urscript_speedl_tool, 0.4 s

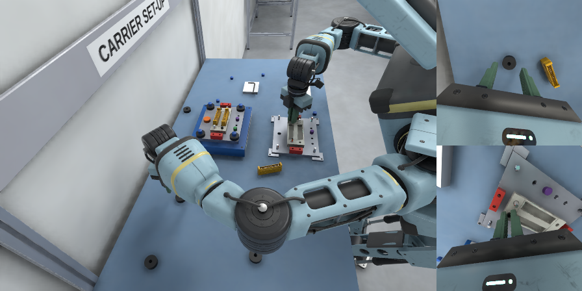R 231 627 735, 0 100 0, 50 1 -87, 8. L -178 620 431, 0 100 0, 98 0 -20, 48. Base. Camera 670, -6 71 70, 100 9 0

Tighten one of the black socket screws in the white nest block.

speedl(in_tool([0.001, 0.001, 0.000, -0.01, -0.01, 2.22]), a=5) # right
rq_move(255) # right
speedl(in_tool([0.000, 0.000, 0.000, 0.00, 0.00, 0.00]), a=5) # left
rq_move(145) # left
set_base([0.000, 0.000, 0.000])
